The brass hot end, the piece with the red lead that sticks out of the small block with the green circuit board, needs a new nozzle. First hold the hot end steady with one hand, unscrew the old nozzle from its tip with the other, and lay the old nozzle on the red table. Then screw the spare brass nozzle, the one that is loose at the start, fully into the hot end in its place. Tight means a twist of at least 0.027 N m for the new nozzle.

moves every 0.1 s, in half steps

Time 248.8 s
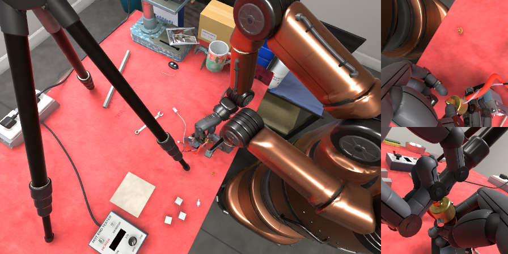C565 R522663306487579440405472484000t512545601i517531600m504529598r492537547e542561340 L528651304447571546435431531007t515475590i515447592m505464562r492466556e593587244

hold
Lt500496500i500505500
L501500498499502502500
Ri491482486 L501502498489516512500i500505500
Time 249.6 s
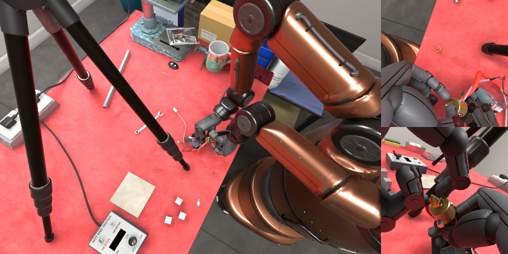C565 R522663306486579440405472484000t512544601i517532601m504529598r492537547e542561340 L528652303447571547464431563003t515475591i516454592m505464562r492466556e593582245

L498500496451572544500t500494498i501503498m500500499r500500499
L496500495453574545500t500490496i501506495m500500497r500500497
L496500495454574546500t501488494i502508494
L496500495454572546500m500500497
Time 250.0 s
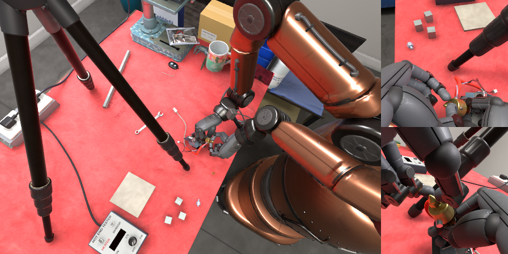C565 R522663305486579440405472484000t512544601i517532601m504529597r492537547e542561340 L527651303449570550536464586002t516474591i516456591m505463560r492466553e593574245

Rt507524483i495489493 L495500496453572547500t500487494i502509495m500500497r500500498
Rt507522486i493486490 L495498496452570549500t499487494r500500498e502492494
L495498496452568549500m500500497r500500498
Rt507520487i492483488 L497498498451568551500i502509494r500500498
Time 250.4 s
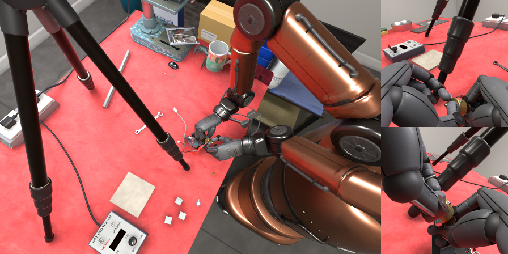C565 R522663305486579441405472484000t512545600i518534602m504529598r492537547e542561340 L526651303451571551580515558001t517474591i516456591m506463557r492466551e594571244

Rt507521487 L496498499450568552500
L497498500450566552500m500500498r500500498
L497498500448566551500
L497496500449566550500
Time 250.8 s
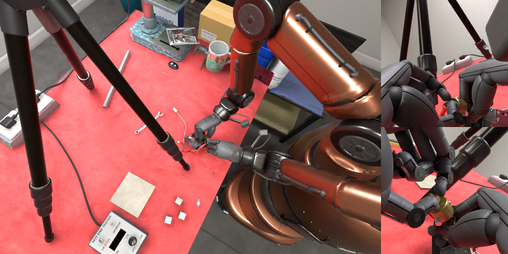C565 R522663305486579441405472484000t512545600i518534602m504529598r492537547e542561340 L526650304449571548580559498001t518473591i516456591m506463554r492466549e594571244

L497496500447566548500t497488494m500499498r500499498
L496496502447568548500
L496496502447568548500
L497498500447570548500e501500523
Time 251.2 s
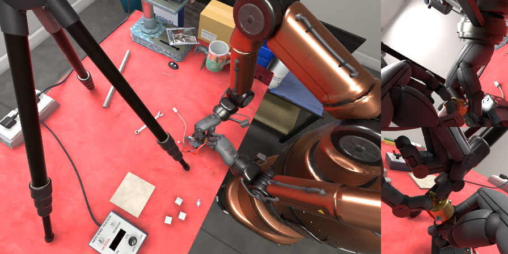C565 R521663306486579440405472485000t512545600i518533602m504529597r492537547e542561340 L526650305447571546539569439001t517473591i516456591m506462553r492465547e594571246

Rt507520487 L499498502450568545500i502510493r500499499
Ri492483488 L499496502459556537500
L497496500470542528500
L497496500484524515500
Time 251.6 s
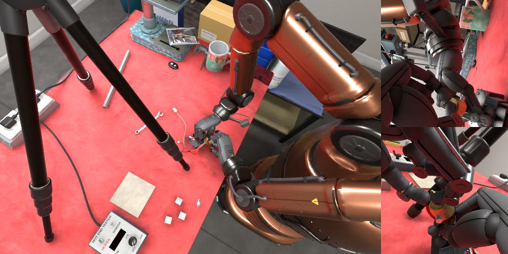C565 R521663306487579440405472485000t512545600i518534602m504528597r492537547e542561340 L527650305446571546490548413001t515473591i516456591m506462552r492464546e594571252

hold
Rt507520488
hold
Ri491482487 Lt502491495i501507496
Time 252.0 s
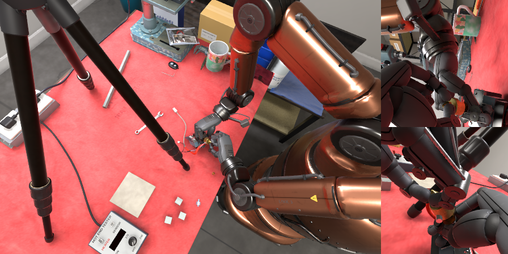C565 R521663306487579440405472485000t512545600i518534602m504528597r492537547e542561340 L527651305447571546485545412001t512473591i517457591m506462552r492464546e594571252

Lt501497499i500502499
Lt501501500i500499500
Lt501504500i500496500
Lt500506500i500494500
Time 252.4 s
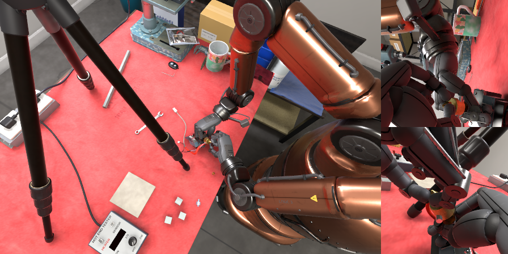C565 R521663306487579440405472485000t512545601i518534602m504528597r492537547e542561340 L527651305447571546485545412002t513473591i516455591m506462552r492464546e594571252

Lt501504500i499491501m500501504r500501504
Lt501500500i498491501m500500505r500501505
Lt502498500i499495501m500500506r500500506
L499498502501496498500t501498500i499499500m500500505r500501505
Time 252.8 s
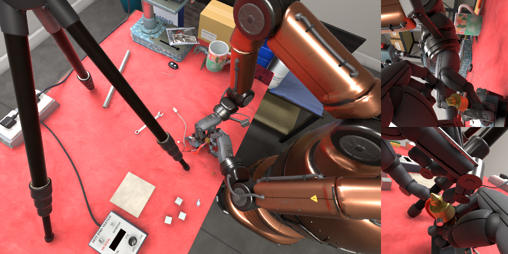C565 R522663306487579440405472484000t512545601i518533602m504528597r492537547e542561340 L527650305446571546485546412009t514476591i515445592m506463557r492465551e594571252

L496498495513484489500m500500504r500501504
L495498489525468479500m500501504
L497500490539450467500t500499500e497502473
L498500496549436459500r500500501e498502472
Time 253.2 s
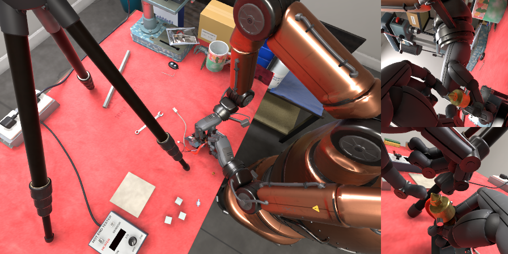C565 R522663306487579440405472484000t512545601i518533602m504528597r492537547e542561340 L526650304447571546506558418008t514475591i515446592m506463562r492466555e594571248

L501500498552430456500
Ri492483487 L501500498551430453500
L500500497553430452500
L500502497554432453500
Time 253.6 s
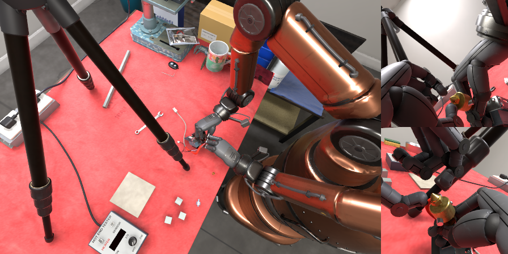C565 R522663306487579440405472484000t512545601i517532601m504528597r492537547e542561340 L526650303448571547567568471007t514475591i515446592m506464562r492466555e594571243

Ri492483487 L502502497553432452500e499504502
L502502497551434450500
L502502497552434449500
Rt508520488 L502504497552432449500
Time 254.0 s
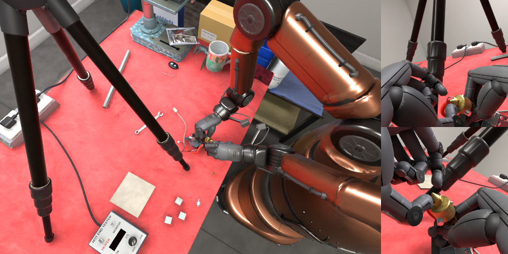C565 R522663306487579440405472484000t512545601i517532601m504528597r492537547e542561340 L526651303450571550587536534007t514475591i515446592m506464562r492466555e594572242

L501502498549430449500
L503502500548430451500t501499499
L503500502548428451500
L504500501545428451500
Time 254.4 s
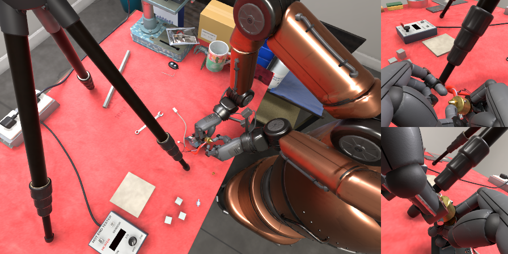C565 R522663306487579440405472484000t512545601i517532601m504528597r492537547e542561340 L527651303450570551559485579008t514475591i515446592m506464562r492466555e594572244

L503500502545426451500
L503502502547426453500t501499499
L505502504549426454500e496540499
L505500504549426454500t500499500
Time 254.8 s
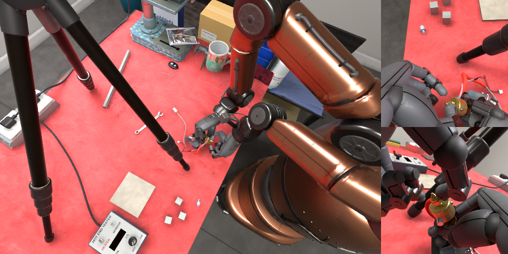C565 R522663306487579440405472484000t512545601i517532601m504528597r492537547e542561340 L527651303447570548498443582007t515474590i515446592m506464562r492466555e593578245

Ri491482486 L505500504549428454500t500500501
L504500505549432456500
L502500504540444465500
L500498503530458472500
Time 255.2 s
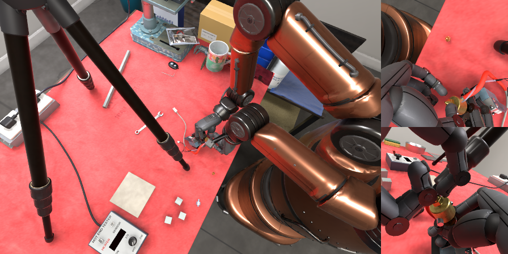C565 R522663306486579440405472484000t512545601i517532601m504528597r492537547e542561340 L528651304446571546444430543007t515474591i515446592m506464562r492466555e593586245

L500498503518478486500
hold
L500500500500500500500
hold
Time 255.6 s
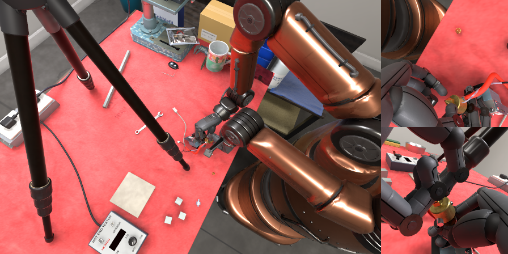C565 R522663306487579440405472484000t512545601i517532601m504528597r492537547e542561340 L528651304447571546435431531007t515474591i515446592m506464562r492466555e593587244

Ri491481485
Lt500496500i501505500
L501500498501500498500
L502500497500504500500i501505500
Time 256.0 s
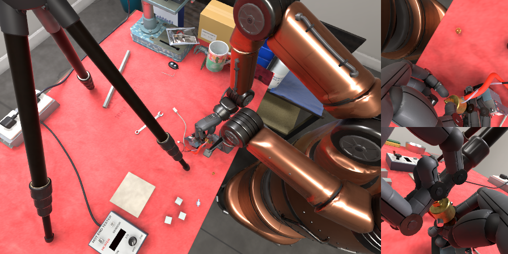C565 R522663306487579440405472484000t512545601i517532601m504528597r492537547e542561340 L528651304447571546435431531003t515472591i515449592m506464562r492466555e593587245

L501502496489518509500t500502500i501505500
L501502496476534520500i500505500
L500500497464552533500t500502499i500505500
Ri491481484 L498500496454566543500t500499499i500500499
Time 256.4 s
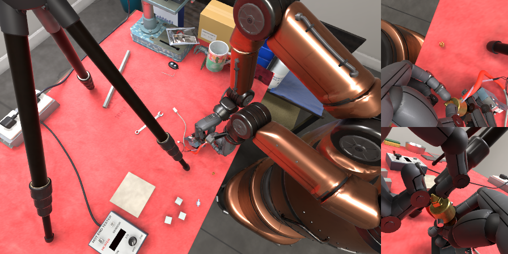C565 R522663306486579440405472484000t512545601i517532601m504528597r492537547e542561340 L528652304448571547456430557002t515474591i516455592m506464562r492466555e593584245

L496500495451570546500t500495498i500502498m500500499r500500499
L496500495453572545500t501493497i501503497m500500497r500500497e502466497
Rt508521487 L496500495453574545500t500492497i501504498
Rt507524483i496491494 L496500495454574546500t500492497i501504498m500500497
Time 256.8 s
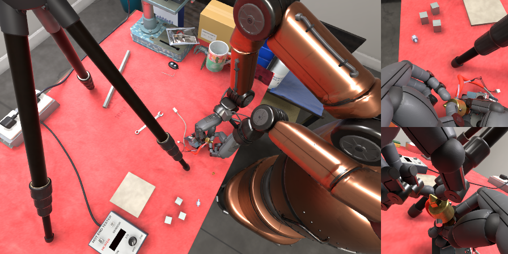C565 R522663306486579440405472484000t512545601i517531601m504528597r492537547e542561340 L527651303450571549519453586001t516474591i516456590m506464560r492466553e593576245

R499498502498500499500 L496500495455574549500t499491497i501505498m500500497r500500498e503474492
L498500496455572549500t499491496r500500498
Rt506522485i494488493 L497500498455570549500t499490496i501506497m500500497r500500498
L497500498454570550500t499490495i501507496r500500498e500500490
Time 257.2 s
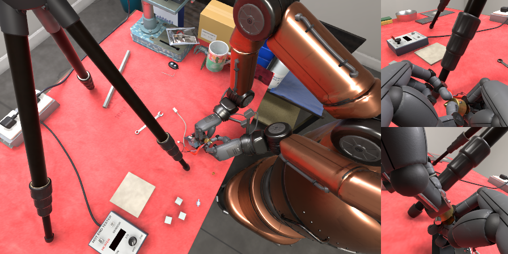C565 R522663305486579440405472484000t512546600i519535603m504529598r492537547e542561340 L526651303452571551577507563000t516473591i518456591m506464557r492466551e594571244

Rt507520487i492483488m499496497 L498500499452568549500t499489494m500500498r500499498
L496498499450568552500t499487493i499508495m500499498
L496498499450568552500
L497498500450566552500t501486493i498508495m500499498r500499498
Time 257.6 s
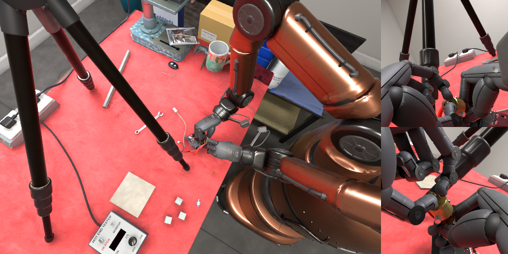C565 R521663305486579440405472484000t512546600i518534602m504528597r492537547e542561340 L526650304450572549584554507000t514472591i518457591m506463554r492465549e594571243

L496496499450566552500
L497496500449568550500
L497496500449570550500
L496496502450568548500
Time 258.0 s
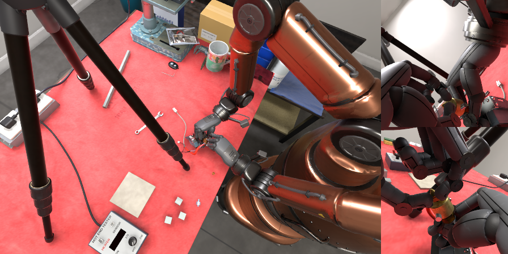C565 R521663306487579440405472485000t512546600i518533602m504528597r492537547e542561340 L526650305448572547547570445000t513472591i517457591m506463553r492464547e594572243

L496496502450570548500
L496496502451568546500e501500536
L497496500459556539500
Rt506520488 L498494503469542529500
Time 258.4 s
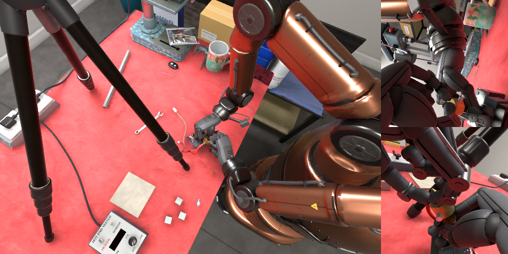C565 R521663306487579440405472485000t512546600i518533602m504528597r492537547e542561340 L527650305447572546494551414000t513471591i517457591m506463553r492464547e594571249

L496494502484524515500
hold
Rt507520487
L496494502502500501500
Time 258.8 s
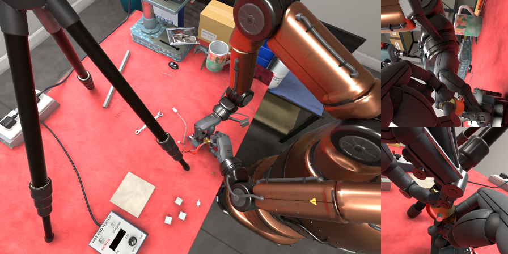C565 R521663306487579440405472485000t512546600i518533602m504528597r492537547e542561340 L527651305448572546486546412000t513471591i517457591m506463553r492464547e594571251

Lt504490495i501507496
Lt501497499i500503499
Lt500501500i500499500
Rt506520488 Lt500504500i500497500
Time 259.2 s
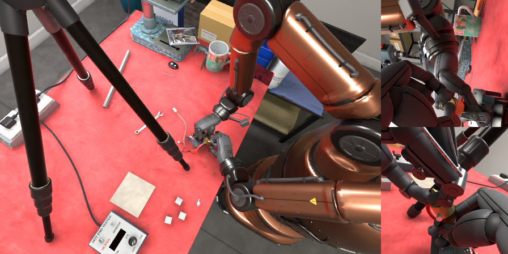C565 R521663306487579440405472485000t512546600i518533602m504528597r492537547e542561340 L527651305448572546485546412000t513471591i516457591m506463553r492464547e594571251

Lt500506500i500494500
Lt500507500i499489501m500501504r500501504
Lt501501500i499489501m500500505
Rt507520487 Li499493501m500500505r500501505
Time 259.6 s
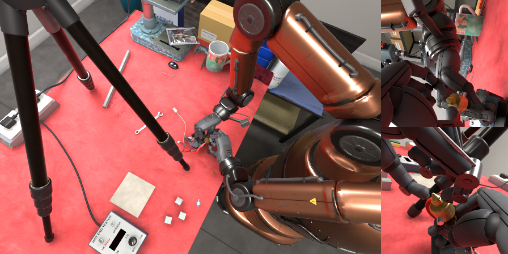C565 R522663306487579440405472485000t512545601i518533602m504528597r492537547e542561340 L526650305448571546485546413009t513477591i516447591m506463556r492465550e594571251

Li499499500m500500505r500501504
Lm500501504r500501504
hold
Rt506519488 Li500501500
Lm500500501
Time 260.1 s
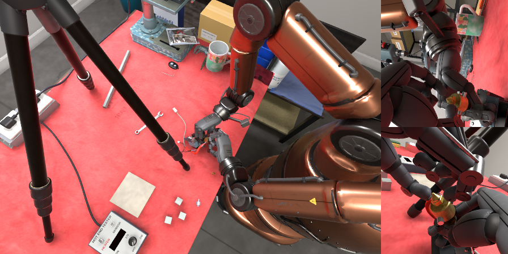C565 R522663306487579440405472485000t512546600i518533602m504528597r492537547e542561340 L526650305448571547486547413007t514475591i515446591m506464561r492466555e594572251

hold
hold
L500500500501496498500
L501500498513482489500
L501500496526464477500
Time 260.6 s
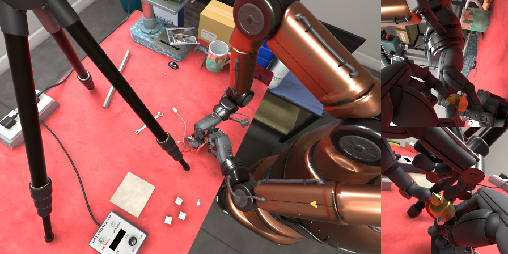C565 R522663306487579440405472485000t512546600i518533602m504528597r492537547e542561340 L526650305447571546497553415007t514475591i515446592m506464562r492466555e594571249

Ri492484488 L499498494540446465500
L498498496549432456500
L500500497554428453500e499506474
L502502497555428451500
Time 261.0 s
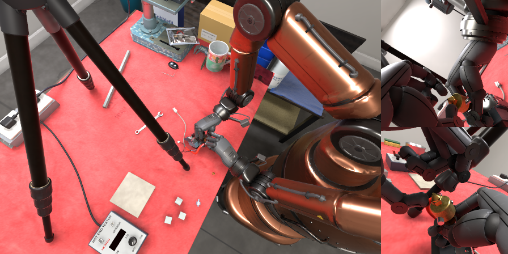C565 R522663306487579440405472484000t512546600i518532601m504528597r492537547e542561340 L526650304448571547553570453007t514475591i515446592m506464562r492466555e594572242

L501502496555426448500
L499502494555428448500
L501502496556428447500
L502502497554428446500
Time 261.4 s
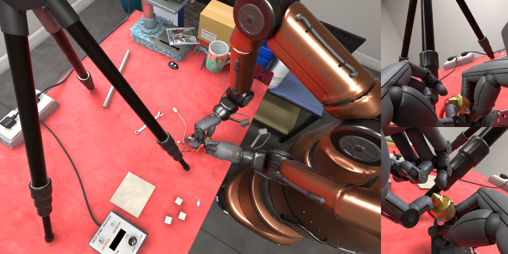C565 R522663306487579440405472484000t512546600i518532601m504528597r492537547e542561340 L526650304450571550586547520007t514475591i515446592m506464562r492466555e593573240

L502504497552428446500
L502504497553428444500
L504502498552426446500
L504500498549424446500
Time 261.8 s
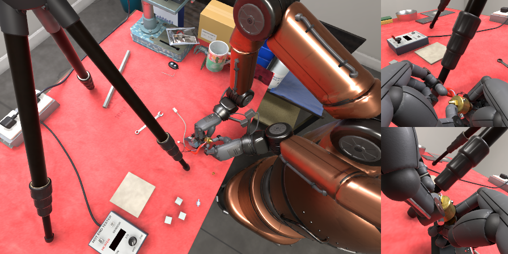C565 R522663306487579440405472484000t512546600i518532601m504528597r492537547e542561340 L527651303451570552568493573007t514475591i515446592m506464562r492466555e593573242

L504502501548422448500
L505502504546422450500
L505502504548422451500t500499499e497534508
L505500504551422450500
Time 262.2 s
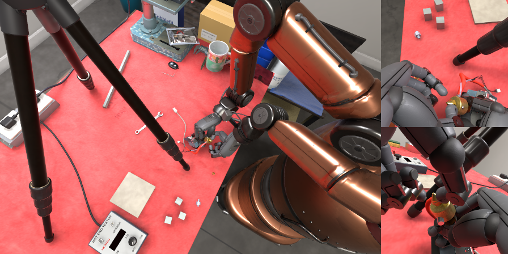C565 R522663306487579440405472484000t512546600i518532601m504528597r492537547e542561340 L527651304448571548506447584007t514475591i515446592m506464562r492466555e593578244

L503500502551424450500
L503498502551424450500
L502498504553424452500
L502498504550428455500
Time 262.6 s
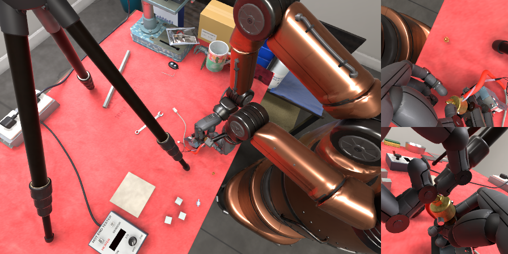C565 R522663306487579440405472485000t512546600i518532601m504528597r492537547e542561340 L528651304447571546443430542006t514474590i515446592m506464562r492466555e593586245

L502498504543440462500
L500498503533456472500e503514490
L500498500519476484500
hold
